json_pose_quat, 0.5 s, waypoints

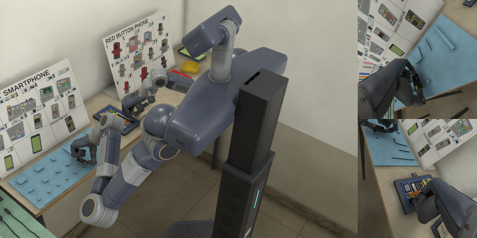R 454 -40 29, 1 1 -100, 77 64 1, 0, tips 21 44 80, 18 45 124, 6 44 74, -10 40 66, -22 39 60. L 425 260 20, -6 35 -94, -99 -13 1, 25, tips 17 -19 107, 17 -75 108, 6 -43 66, -9 -40 59, -21 -40 54. Base. Camera -434 849 1078, 45 -62 -64, -79 -61 4
{"right": {"position": [0.454, -0.040, 0.029], "rotation": [0.004, 0.425, 0.905, 0.006], "gripper": 0.000, "thumb": [0.021, 0.044, 0.080], "index": [0.018, 0.045, 0.124], "middle": [0.006, 0.044, 0.074], "ring": [-0.010, 0.040, 0.066], "little": [-0.022, 0.039, 0.060]}, "left": {"position": [0.425, 0.260, 0.020], "rotation": [0.113, -0.740, 0.648, 0.138], "gripper": 0.025, "thumb": [0.017, -0.019, 0.107], "index": [0.017, -0.075, 0.108], "middle": [0.006, -0.043, 0.066], "ring": [-0.009, -0.040, 0.059], "little": [-0.021, -0.040, 0.054]}, "base": [0.000, 0.000, 0.000]}

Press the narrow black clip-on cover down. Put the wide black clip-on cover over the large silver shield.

{"right": {"position": [0.452, -0.041, 0.028], "rotation": [0.000, 0.425, 0.905, -0.001], "thumb": [0.021, 0.045, 0.080], "index": [0.017, 0.049, 0.125]}, "left": {"position": [0.426, 0.260, 0.019], "rotation": [0.113, -0.740, 0.648, 0.139], "gripper": 0.010, "thumb": [0.016, -0.022, 0.106], "index": [0.017, -0.070, 0.107], "middle": [0.006, -0.044, 0.065], "ring": [-0.010, -0.043, 0.057], "little": [-0.021, -0.041, 0.052]}}
